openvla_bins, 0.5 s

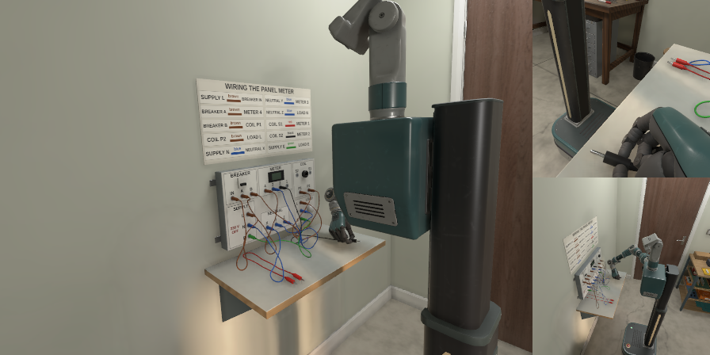R 349 269 1112, 46 88 -14, -58 18 -79, 0, tips 18 35 105, 19 57 107, 7 44 69, -10 40 61, -21 40 56. Base. Camera 474, -6 -99 -15

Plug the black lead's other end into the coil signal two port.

121 84 122 179 65 117 0 128 126 130 128 131 130 128 128 124 128 129 125 127 128 126 128 128 128
